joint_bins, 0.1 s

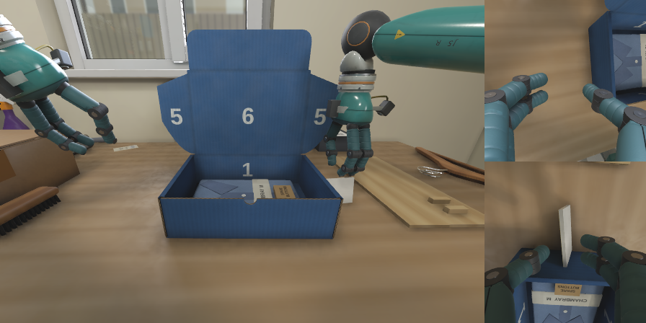R joints 78 47 -44 79 -111 100 34, 576 -211 846, 0 0 -100, -99 -12 1, 36, tips 0 -27 146, 12 26 147, -12 26 147. L joints 68 84 -47 113 -93 62 -49, 524 264 915, 35 -29 -89, -15 -96 25, 41, tips 0 29 146, 12 -28 146, -12 -28 147. Torso joints 433. Base. Head 0 22. Camera 196 0 1006, 93 0 -38, 0 -100 0

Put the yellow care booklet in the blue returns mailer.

125 126 126 126 125 123 127 73 128 128 128 128 128 128 128 128 128 128 128 128 128 128 128 128 82 128 128 128 128 128 128 128 128 128 128 128 128 128 128 128
